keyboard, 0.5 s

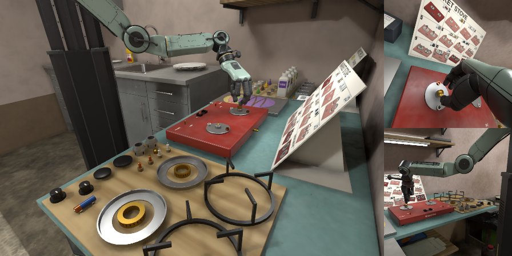R 193 264 824, 0 100 0, 47 0 -88, 28, tips 19 32 148, 31 79 150, 9 79 150, -13 49 80. Base. Camera 373, -2 43 90, 100 4 0

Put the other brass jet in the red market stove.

> a52 r7 s37 q18
